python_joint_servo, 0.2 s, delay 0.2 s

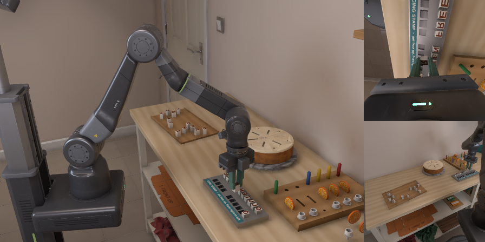R joints 10 41 81 0 58 53, 566 -154 85, 0 1 -100, 89 46 0, 19. Torso joints 466. Base. Camera 340 -1179 802, 5 91 -42, 100 -7 -4
arm.servo_j([0.174, 0.720, 1.411, 0.006, 1.014, 0.919])
arm.gripper.move(0.019)
torso.move(0.466)
base.move(0.000, 0.000, 0.000)

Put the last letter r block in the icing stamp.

arm.servo_j([0.287, 0.793, 1.326, 0.003, 1.023, 0.989])
arm.gripper.move(0.012)
